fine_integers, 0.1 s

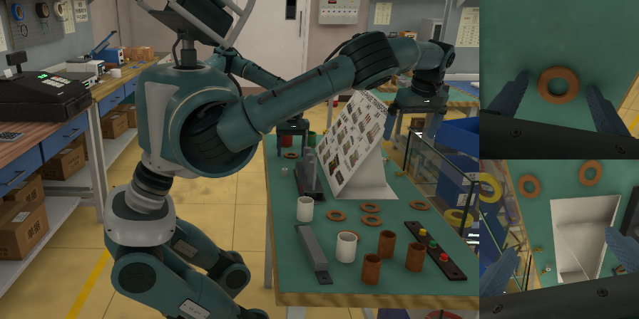R 569 -122 202, 2 24 -97, -100 10 0, 110. L 410 280 14, 0 0 -100, -97 26 0, 73. Base. Camera -86 -971 525, 22 90 -37, 97 -24 0
56889,-12224,20229,-19819,21870,2510,11000,40971,27969,1370,-19100,24883,-28,7300,0,0,0

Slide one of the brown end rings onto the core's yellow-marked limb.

56898,-12233,20200,-19818,21871,2513,11000,40968,27959,1365,-19095,24884,-39,4600,-16,4,0
